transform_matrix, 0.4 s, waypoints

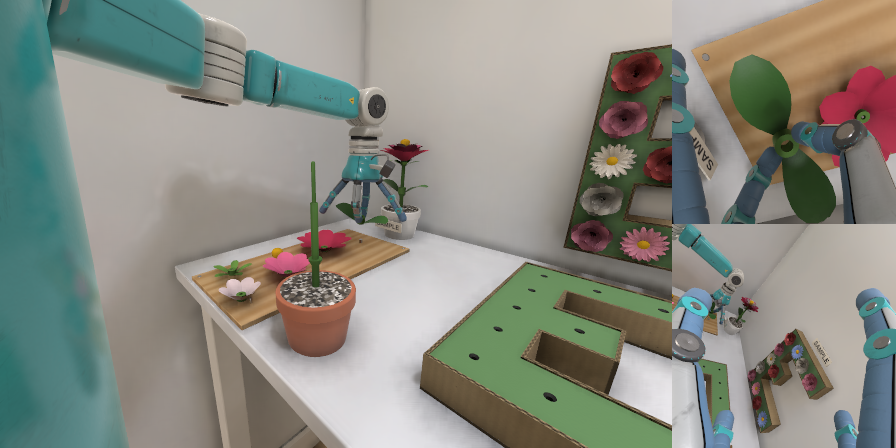R 448 -180 479, 38 92 -7, 92 -38 -7, 126, tips 0 -73 123, 72 0 123, 0 72 123, -72 0 123. L 550 509 74, -2 -1 -100, -85 -53 2, 15, tips 0 17 122, 87 0 116, 0 -11 122, -87 0 116. Base. Head 52 17. Camera 136 73 241, 59 75 -30, 78 -62 0
right matrix: 0.087 0.922 0.376 0.448 0.040 -0.381 0.924 -0.180 0.995 -0.066 -0.070 0.479; gripper: 0.126; thumb: 0.000 -0.073 0.123; index: 0.072 0.000 0.123; middle: 0.000 0.072 0.123; ring: -0.072 0.000 0.123
left matrix: 0.526 -0.850 -0.021 0.550 -0.850 -0.526 -0.006 0.509 -0.006 0.021 -1.000 0.074; gripper: 0.015; thumb: 0.000 0.017 0.122; index: 0.087 0.000 0.116; middle: 0.000 -0.011 0.122; ring: -0.087 0.000 0.116
base: 0.000 0.000 0.000
head: 0.899 0.299

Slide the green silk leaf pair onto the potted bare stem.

right matrix: 0.086 0.922 0.377 0.447 0.040 -0.381 0.924 -0.180 0.995 -0.065 -0.069 0.479
left matrix: 0.487 -0.863 -0.137 0.446 -0.873 -0.482 -0.069 0.423 -0.006 0.153 -0.988 0.162; gripper: 0.000; thumb: 0.000 0.016 0.122; middle: 0.000 -0.009 0.121
